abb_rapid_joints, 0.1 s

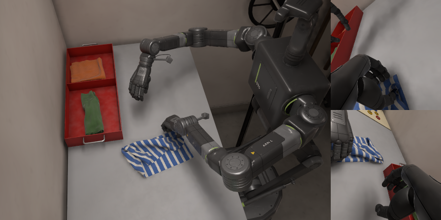R joints 54 47 -41 90 85 -68 -29, 540 -214 118, 8 12 -99, 55 82 14, 40, tips 15 19 124, 21 74 126, 4 75 126, -13 75 122, -28 76 109. L joints 88 25 -108 100 77 -34 9, 425 -41 25, 1 -2 -100, -30 95 -2, 33, tips 15 -23 124, 21 -71 125, 4 -70 125, -13 -71 122, -27 -73 109. Torso joints 312. Base. Camera 647 752 1234, -13 -60 -79, -98 21 0
T_ROB_R: MoveAbsJ [54.4,46.5,-41.1,89.8,84.9,-68.0,-28.5], vmax, fine, tool0;
T_ROB_R: g_MoveTo 40.1;
T_ROB_R: Set_thumb [15.1,19.3,124.2];
T_ROB_R: Set_index [21.4,74.3,125.6];
T_ROB_R: Set_middle [4.4,74.6,125.8];
T_ROB_R: Set_ring [-12.6,74.6,121.6];
T_ROB_R: Set_little [-27.6,76.4,109.1];
T_ROB_L: MoveAbsJ [88.0,24.7,-107.9,100.3,77.4,-33.7,8.6], vmax, fine, tool0;
T_ROB_L: g_MoveTo 32.8;
T_ROB_L: Set_thumb [14.9,-22.8,124.0];
T_ROB_L: Set_index [20.6,-70.7,125.3];
T_ROB_L: Set_middle [4.1,-70.5,125.3];
T_ROB_L: Set_ring [-12.6,-70.8,122.1];
T_ROB_L: Set_little [-27.4,-73.1,109.4];
Set_torso [311.7];
Set_base [0.0,0.0,0.0];

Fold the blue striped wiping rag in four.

T_ROB_R: Set_thumb [15.1,19.0,124.2];
T_ROB_R: Set_index [21.2,74.9,125.7];
T_ROB_R: Set_little [-27.3,76.6,109.6];
T_ROB_L: MoveAbsJ [88.7,24.9,-107.5,100.7,78.1,-34.2,8.5], vmax, fine, tool0;
T_ROB_L: g_MoveTo 33.1;
T_ROB_L: Set_thumb [14.9,-23.0,124.0];
T_ROB_L: Set_index [20.7,-71.5,125.1];
T_ROB_L: Set_middle [4.1,-70.4,125.3];
T_ROB_L: Set_ring [-12.6,-70.9,122.0];
T_ROB_L: Set_little [-27.9,-72.5,109.3];
Set_base [0.1,0.0,0.0];
